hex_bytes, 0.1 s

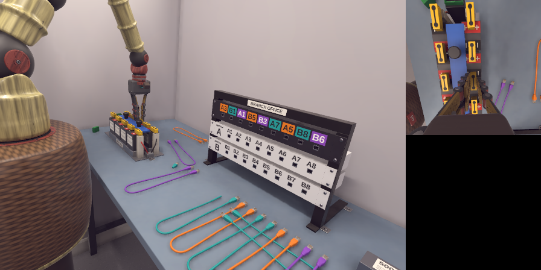R -282 312 1077, 1 100 0, 77 0 64, 15. Base. Camera 440, 3 33 94, 100 -9 0

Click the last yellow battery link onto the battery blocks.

800800800800800800FFC800800800
